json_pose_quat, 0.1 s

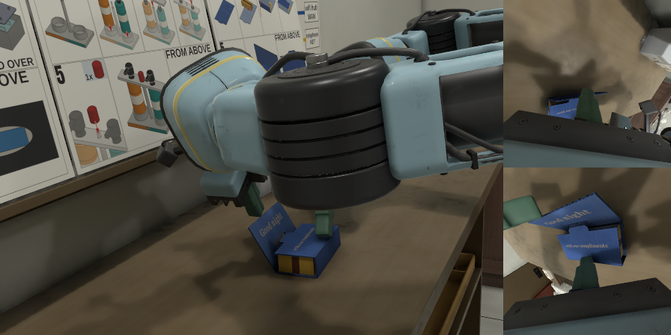R 497 56 47, -11 56 -82, -5 -83 -56, 0. L 594 80 80, 0 -55 -83, 1 -83 55, 0. Base. Camera 241 799 353, 43 -87 -26, -90 -42 -7
{"right": {"position": [0.497, 0.056, 0.047], "rotation": [0.294, -0.954, 0.007, 0.058], "gripper": 0.000}, "left": {"position": [0.594, 0.080, 0.080], "rotation": [0.289, 0.957, 0.006, 0.000], "gripper": 0.000}, "base": [0.000, 0.000, 0.000]}

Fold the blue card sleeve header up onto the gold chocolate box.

{"right": {"position": [0.497, 0.056, 0.044], "rotation": [0.292, -0.955, 0.008, 0.059]}, "left": {"position": [0.576, 0.081, 0.084], "rotation": [0.289, 0.957, 0.006, -0.003]}}
